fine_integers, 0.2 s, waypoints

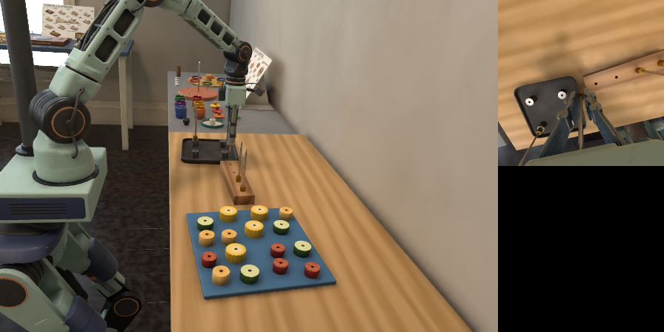R 477 278 106, 0 -1 -100, 0 -100 1, 15. Base. Camera 278 -940 578, 20 89 -42, 98 -17 9
47706,27817,10556,31355,-10,-32,1481,0,0,0

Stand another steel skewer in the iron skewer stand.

47643,32915,10359,31409,-17,14,900,-3,-14,0
